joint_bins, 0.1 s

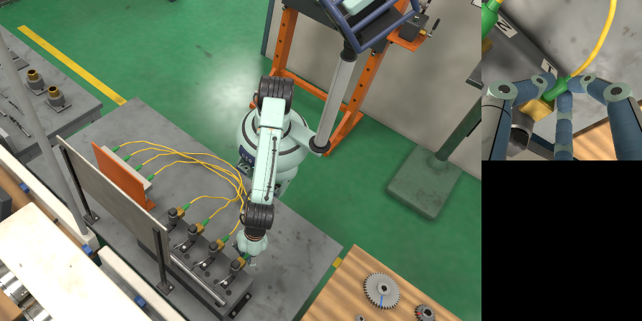R joints -31 35 82 -5 56 -75, 486 291 971, 1 0 -100, -30 95 0, 11, tips 0 -16 147, 10 9 145, -8 8 144. Torso joints 280. Base. Camera 981 515 2117, -53 -33 -78, -63 77 10

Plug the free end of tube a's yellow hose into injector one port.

128 128 128 128 128 128 54 128 124 128 131 130 128 125 130 128 128 128 128 128
